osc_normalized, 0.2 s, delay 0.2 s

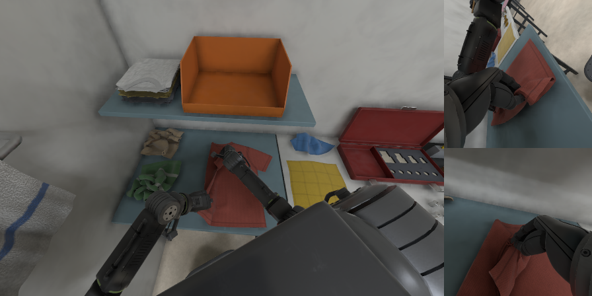R 551 -240 815, 39 27 -88, 68 -73 8, 0, tips 11 44 101, 19 47 106, 3 50 106, -11 41 103, -23 43 92. L 339 -57 869, 30 -7 -95, 24 97 1, 0, tips 14 -37 103, 18 -50 106, 4 -49 104, -10 -44 102, -23 -46 92. Base. Head -26 52. Camera 121 -33 1475, 56 -27 -78, -43 -90 0

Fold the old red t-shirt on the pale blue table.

[0.000, 0.000, 0.000, 0.000, 0.000, 0.000, 1.00, 0.000, 0.000, 0.000, 0.000, 0.000, 0.000, 0.000, 0.000, 0.000, 0.000, 0.000, 0.000, 0.000, 0.000, 0.000, -0.022, -0.027, 0.029, 0.075, -0.068, 0.029, 1.00, 0.000, 0.000, 0.000, 0.000, 0.000, 0.000, 0.000, 0.000, 0.000, 0.000, 0.000, 0.000, 0.000, 0.000, 0.000, 0.000, 0.000, 0.000, 0.000, 0.000]
